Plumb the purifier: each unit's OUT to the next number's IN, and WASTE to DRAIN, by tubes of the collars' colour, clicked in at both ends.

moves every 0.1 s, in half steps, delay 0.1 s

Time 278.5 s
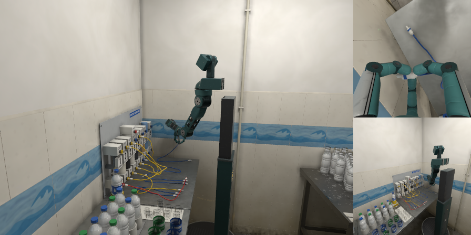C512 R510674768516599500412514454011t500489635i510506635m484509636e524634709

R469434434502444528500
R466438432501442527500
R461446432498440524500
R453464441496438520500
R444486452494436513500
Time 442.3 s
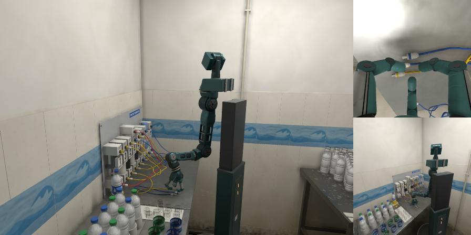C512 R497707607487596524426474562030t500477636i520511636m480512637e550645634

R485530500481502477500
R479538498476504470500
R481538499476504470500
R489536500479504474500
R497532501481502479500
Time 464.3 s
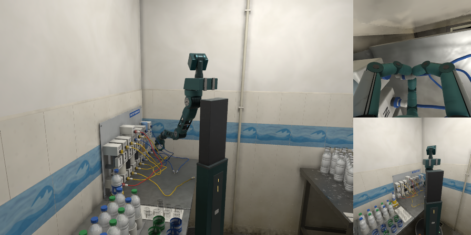C512 R453701782480597516559525423009t500490635i507504635m483510637e506629705

R500498500t500513489i482490483m527485480
Rt500510492i486492488m523487485
hold
hold
R492500500
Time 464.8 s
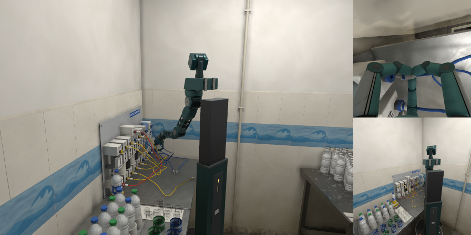C512 R453701782480596517559526423009t500490636i507504635m483510637e506629705

R488498499500500498500
R485496501
R487498501
R487498501
R489498502
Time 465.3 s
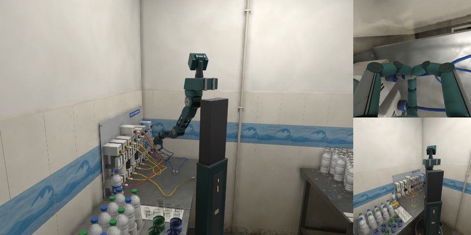C512 R450700783480597517559525423009t500490635i507504635m483510637e504628706

R487496503t500511491i485491486m524486483
R485492503t500512490i483490484m526485481
Rt500514488i481489482m527484478
R487494503t500515487i481489480m528484477
hold
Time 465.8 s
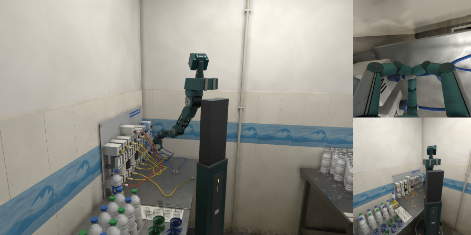C512 R449700783481597517559525423009t500490636i507504635m483510637e503627707

R487494501502500502500
R487494501
hold
hold
R483494502
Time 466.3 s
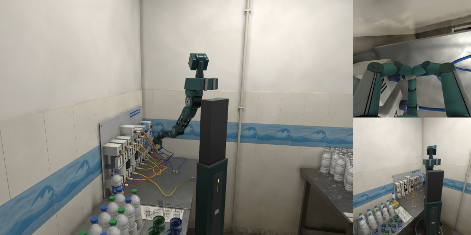C512 R449700783481597517559525423009t500491636i507504635m483510637e503627707

R479492503
R474490504
R470488505
R466486506
R462486506
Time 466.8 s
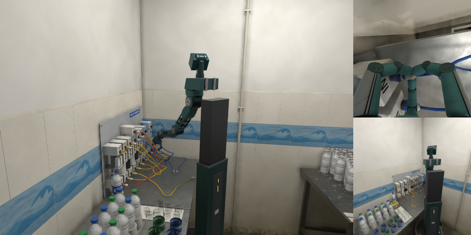C512 R448700783481597516559524423009t500491635i507504635m483510637e502625708

R462486506
R469488503502500502500
hold
hold
R479492501
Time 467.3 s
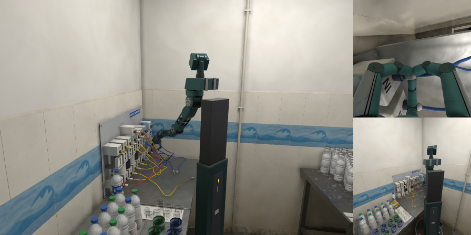C512 R447699783481597516560525424009t500491635i507504635m483510637e501625708

R488494499
R498498500
R505500497
R507500497
hold
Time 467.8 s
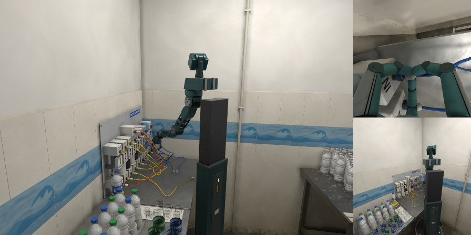C512 R447699783480596517560526424008t500491636i507504635m483510637e503627707

R504500499
hold
R504500499i481489481m528484478
Rt500508492i488493488m522487485
R502502499t500495498i502501497m509495495
R503502497t500487501i512507501m499501499
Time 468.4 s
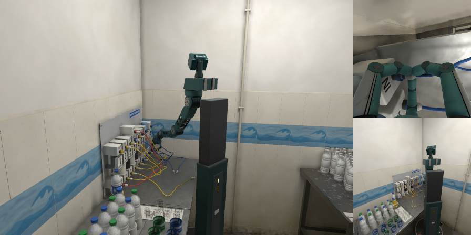C512 R447700783480596517559526424009t500491636i507504635m482510637e503626707

Rt500486502i514508502m497502500
R503500497500498498500t500489502i514508503m497502500
R501500496
R499498494t500499499i502501500
R501494494t500501500i498499500
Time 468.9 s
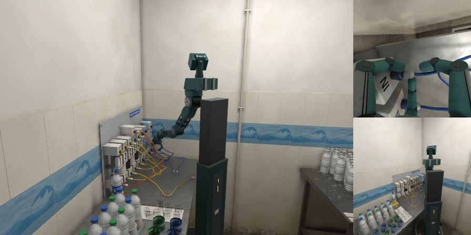C512 R448700783481597517560525424033t500475637i523513637m480512637e503627706

R505486495t500502500
R512478494
R520472492
R527470492
R520480494
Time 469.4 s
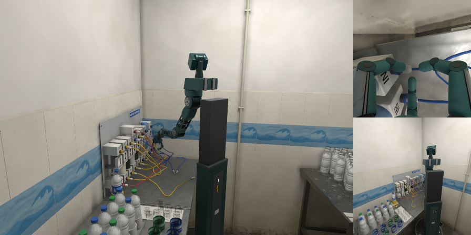C512 R451695781481597517560526424030t500477637i520512637m479512637e507631702

R507492497
hold
hold
hold
R525494489496500501500
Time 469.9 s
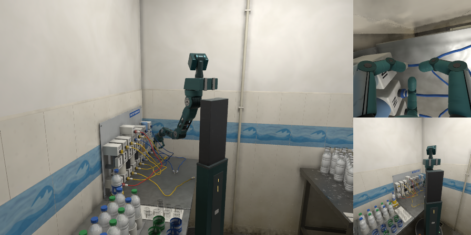C512 R452693780481597517560525424030t500477636i520512637m479512637e508632701

R554486478492502500500
R586478464486502499500
R603472456482502498500
R612468450482502498500
R613466448482502498500
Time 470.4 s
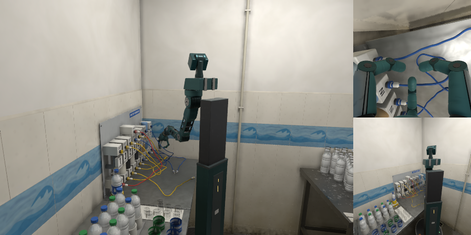C512 R470688772481598508559518421030t500477636i520512637m479512637e519639692

R611466447482502498500
R607466445482502498500
R605466436482502498500
R603466429482502496500
R593470419484502496500
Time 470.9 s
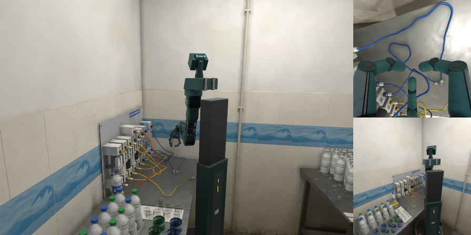C512 R498679756482598494558506418030t500477636i520512637m479512637e528643682

R581474408484502496500
R565480394487500495500
R551482386487500493500
R542484380487500493500
R535486383487502493500
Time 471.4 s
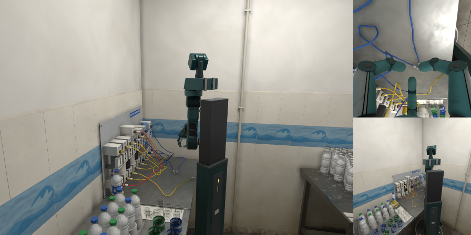C512 R515673730485598484557495418030t500477636i520512637m479512637e531645663

R526490405489502495500
R520492433491500496500
R510496465
hold
hold
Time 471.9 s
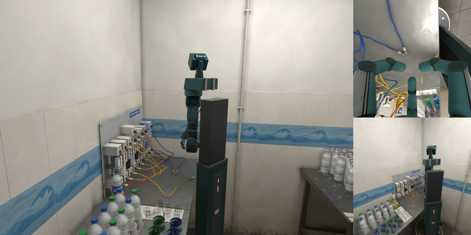C512 R520671712488597478556488418030t500477636i520512637m479512637e530644652

hold
hold
hold
R502502500
R502502500
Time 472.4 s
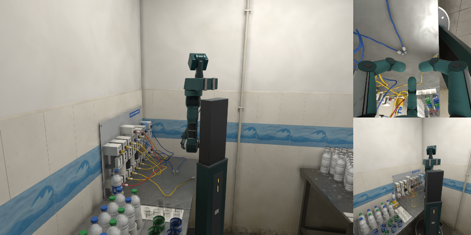C512 R520671712488597477556488418030t500477636i520512637m479512637e530644653

hold
hold
R508468475503502521500
R514438456507500541500
R509430459518496547500
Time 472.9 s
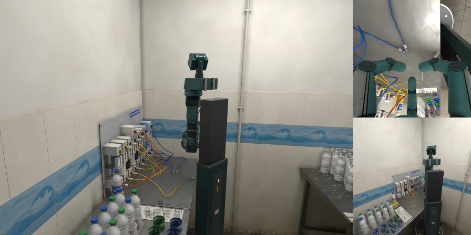C512 R521665708475595480556497417030t500477637i520512637m479512637e527644651

R497444477523492542500
R492468490517494526500
hold
R498500502500500502500
hold
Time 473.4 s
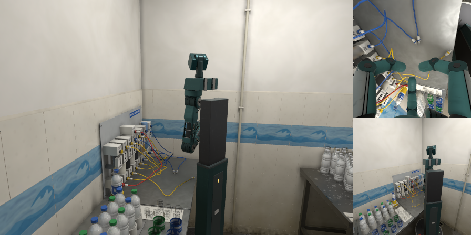C512 R520658705457590490558518420030t500477637i520512637m479512637e523644651

hold
B500500505
B500500513
B500500524
B500500534
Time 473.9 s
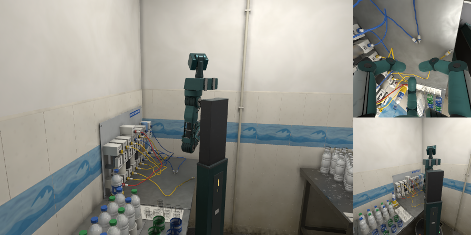C512 R518658704457590488560518422030t500477637i520512637m479512637e523644650

B500500543
B500500552
B499500558
B500500564
B500500571
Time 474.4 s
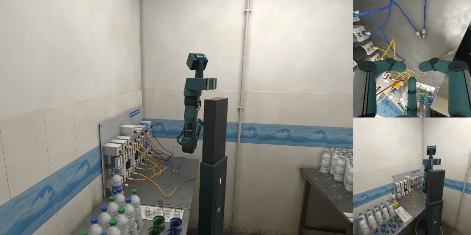C512 R509657699460590480573518435030t500477637i520512637m479512637e523644645

B500500577
B500500580
R493502507 B500500583
B500500586
R503500505 B499500587
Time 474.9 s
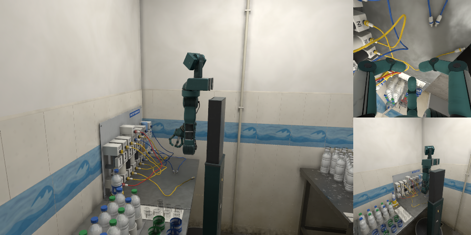C512 R494658686468590470589518459030t500477637i520512637m479512637e524644640

B500500586
B500500584
B500500581
B500500578
B500500572
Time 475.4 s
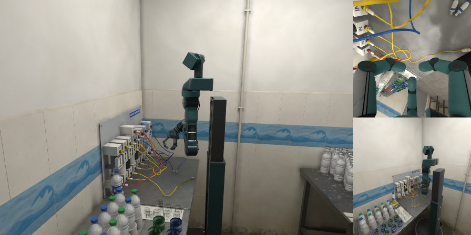C512 R486657669478590462597518486030t500477637i520512637m479512637e527644634

B500500566
B499500559
B500500551
B500500542
R498502494 B501500534
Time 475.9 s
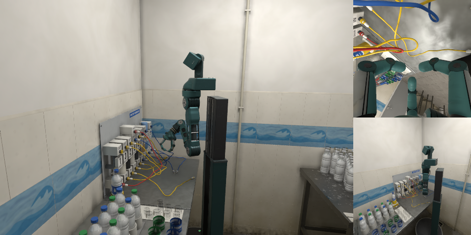C512 R483657658486590458598518506030t500477637i520512637m479512637e531644631

B500500525
R505500503 B500500515
B498500503
B490500491
B477501479
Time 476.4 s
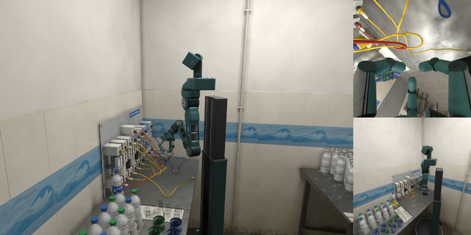C512 R483657655488590457598518511030t500477637i520512637m479512637e533644630

B463501469
R511498507 B451502461
B442502455
B436503450
B434503449
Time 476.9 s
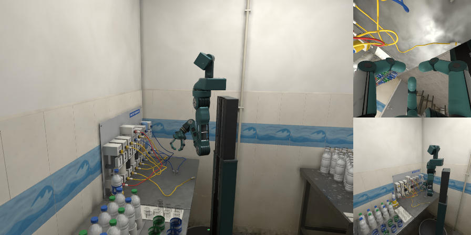C512 R511657669482590459598518497030t500477637i520512637m479512637e555644638

B436503449
B441503454
B448502459
B458502469
B471501479
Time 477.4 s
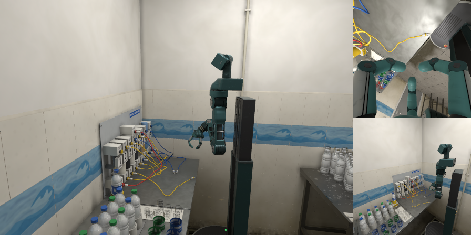C512 R544657679475590463596519481030t500477637i520512637m479512637e581644641

B485501489
R489502498
hold
hold
hold
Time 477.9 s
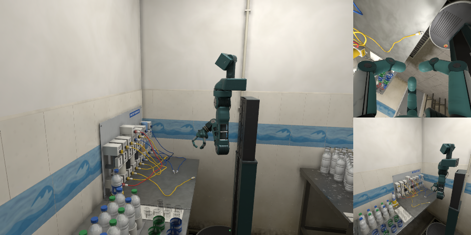C512 R546658679475590463596518479030t500477637i520512637m479512637e585644641

hold
hold
hold
hold
hold
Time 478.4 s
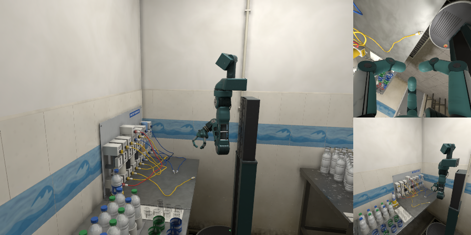C512 R547657679475590463596518479030t500477637i520512637m479512637e585644641

hold
R497500500508488504500 B500500500
R490504497516476508500
R483512497525462507500
R477520499531452505500
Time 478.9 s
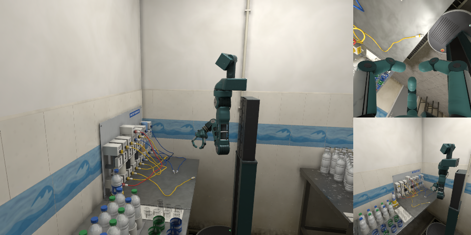C512 R545659679477592469597523496030t500477637i520512637m479512637e586644641

R472526502535446505500
R470530506535446505500
R468536510534446503500
R463540514531444503500
R457548518528444502500
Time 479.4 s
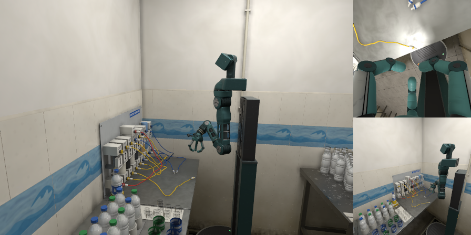C512 R537667682485598489586518548030t500477637i520512637m479512637e588644645

R452554522528442502500
R448560524527442503500
R447562525524442503500
R448564524524440503500
R450562523526440502500
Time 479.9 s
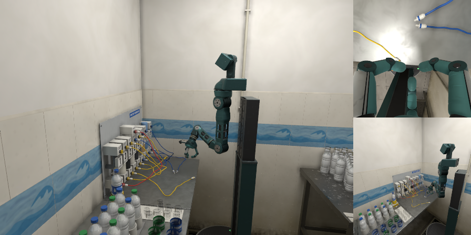C512 R524683688486599504549503587030t500477637i520512637m479512637e584645654

R454558522526440502500
R456554521526442502500
R459552519524442503500
R459550519524440503500
R462552519526440502500
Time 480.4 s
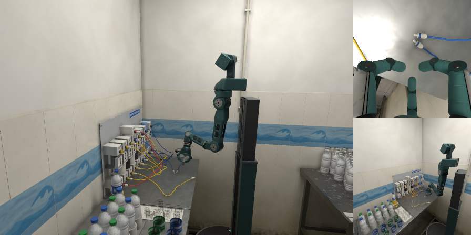C512 R513697694479596517499482598030t500477637i520512637m479512637e576644660

R464554518524442500500
R472546515520454501500
R482536513513466501500
R493520507507482500500
hold
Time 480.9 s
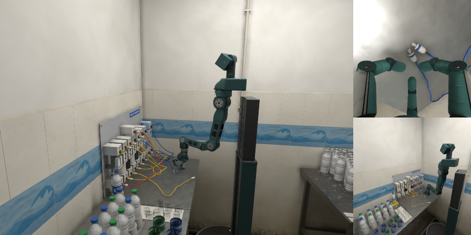C512 R507708698472593523464468588030t500477637i520512637m479512637e571644663

R500498500500500500500
hold
R498502501497500500500
R496508512490498492500
R496514522480498485500
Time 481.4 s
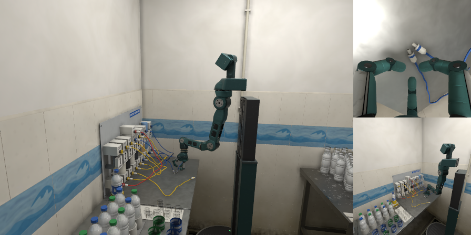C512 R507708699474594520463471588030t500477637i520512637m479512637e569643665

R494516529473496482500
R495516531470496482500
R495516531472496481500
R494516529473496482500
R496514525476496483500
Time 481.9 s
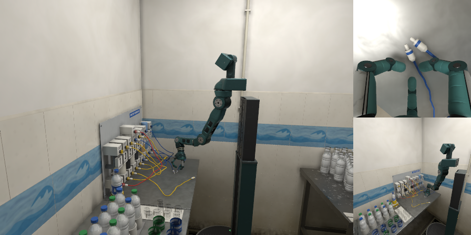C512 R506713706488599495458499591030t500477637i520512637m479512637e551633683

R498512518481498487500
R501506509487498492500
hold
hold
R503502498
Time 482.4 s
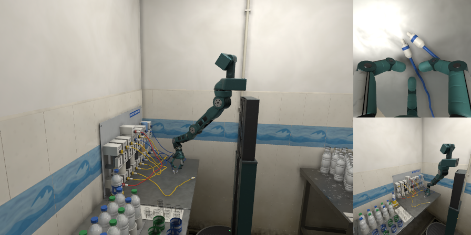C512 R505714708494599485457511589030t500477637i520512637m479512637e541621695

hold
hold
hold
R500500500
Re505514494
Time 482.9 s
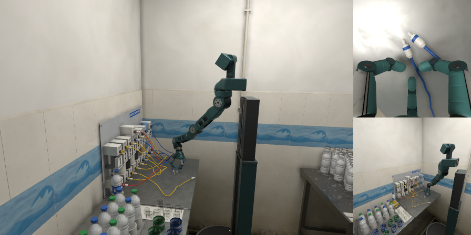C512 R506714708495599485457511589030t500477637i520512637m479512637e540621695

Re514532485
Re519544482
Re516544484
Re512534489
Re507524493
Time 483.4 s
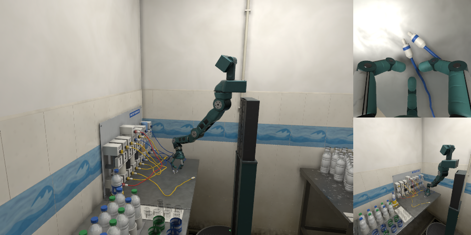C512 R506714708495599485457511589030t500477637i520512637m479512637e544630692

hold
hold
hold
hold
R500502500
R500510500e498510501
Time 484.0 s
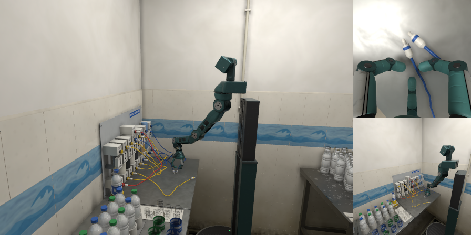C512 R506714708495599485457511589030t500477637i520512637m479512637e545631691

R500520500e498520501
R500522500e500526500
R498512501e500516500
R500504500e500506500
Re498500501
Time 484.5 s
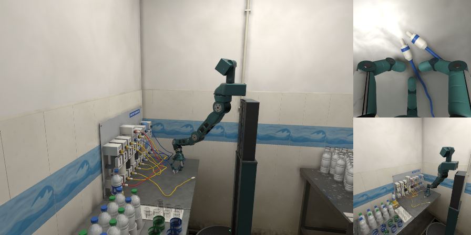C512 R506718708495599485457511589030t500477637i520512637m479512637e545635691

hold
hold
hold
R497506500498500497500
R496510498495498496500
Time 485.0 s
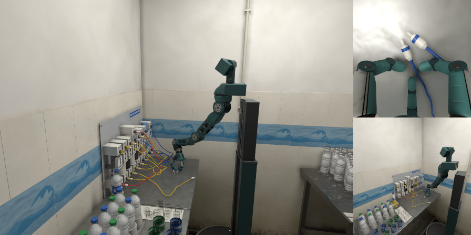C512 R506718708495599485457512589030t500477637i520512637m479512637e544634692

R494508492
R495504482499500498500
R496502471
R497502465
R497502468
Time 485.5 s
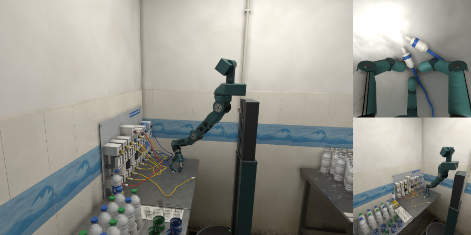C512 R504719703497599483456514589030t500477637i520512637m480512636e543635690

R496502473
R497502485m501500500
hold
hold
Rm500500501
